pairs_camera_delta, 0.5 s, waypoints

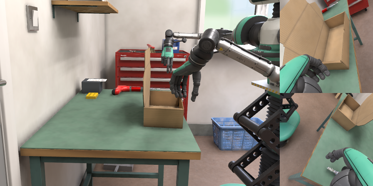R 191 -159 1725, -1 92 39, -12 39 -91, 96, tips 15 -12 123, 24 106 124, 6 106 125, -10 40 66, -22 39 60. L 169 10 938, -2 98 22, 46 20 -87, 40, tips 15 -19 124, 21 -74 125, 5 -74 125, -12 -75 122, -28 -77 109. Base. Camera 1152, 2 -97 -22

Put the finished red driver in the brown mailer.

R: position x=-1 y=+1 z=+0 rotation rx=+0.0 ry=+0.0 rz=-0.1 thumb thumb_x=+0 thumb_y=+1 thumb_z=+0 index index_x=-1 index_y=+0 index_z=+0 middle middle_x=+0 middle_y=+0 middle_z=+0 ring ring_x=+0 ring_y=+0 ring_z=+0 little little_x=+0 little_y=+0 little_z=+0 | L: position x=-1 y=+1 z=+0 rotation rx=+0.0 ry=+0.0 rz=-0.1 grip=+1 thumb thumb_x=+0 thumb_y=+1 thumb_z=-1 index index_x=+0 index_y=+1 index_z=+0 middle middle_x=+0 middle_y=+1 middle_z=+0 ring ring_x=+0 ring_y=+1 ring_z=+0 little little_x=+0 little_y=+0 little_z=+0 | base forward=+51 left=-92 turn_left=+15.5
